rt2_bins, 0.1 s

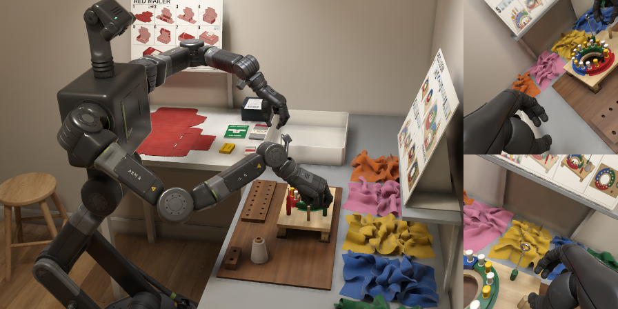R 635 -33 134, 8 25 -96, 99 -10 6, 31, tips 15 24 125, 24 70 126, 6 70 126, -10 40 66, -21 39 59. L 450 337 210, 0 -1 -100, -99 16 0, 20, tips 15 -29 124, 24 -64 125, 6 -65 125, -10 -40 66, -21 -39 60. Base. Camera 766 -1459 1039, -23 86 -46, 97 23 -5

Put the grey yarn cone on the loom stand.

0 114 115 129 122 129 130 110 128 126 128 128 130 128 128 130 128 128 128 128 128 128 128 128 128 128 128 128 128 202 128 128 128 128 128 128 128 128 128 128 128 128 128 128 128 128 128 128
